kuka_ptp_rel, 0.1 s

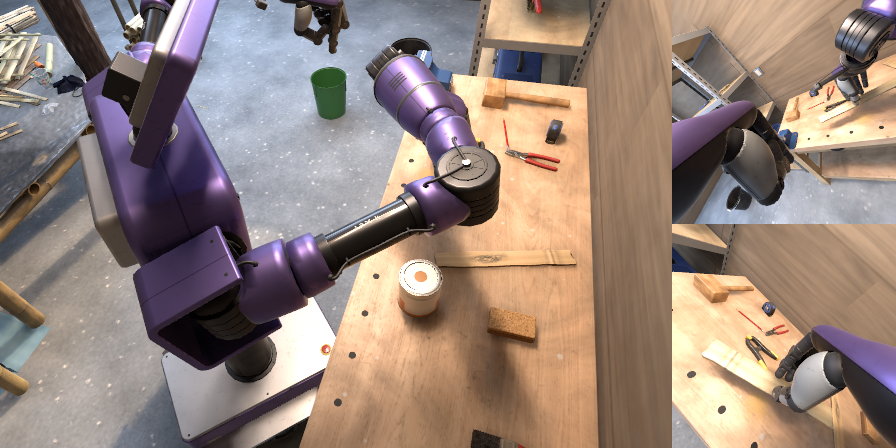R joints 104 10 -94 93 62 -101 109, 800 -12 136, 4 -1 -100, 87 -49 4, 23, tips 24 59 217, 37 104 220, 7 112 220, -22 102 213, -48 105 191. L joints 113 71 -76 131 81 -77 48, 639 360 338, 17 -4 -98, -95 25 -18, 0, tips 36 -76 141, 31 -80 217, 10 -76 130, -18 -71 116, -39 -68 105. Torso joints 415. Camera 98 -839 1086, 23 58 -78, 89 -46 -8

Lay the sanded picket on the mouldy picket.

R: PTP_REL {A1 1.06, A2 2.95, A3 0.16, A4 2.56, A5 0.28, A6 2.04, A7 -3.63}
R: GRIP(7.7)
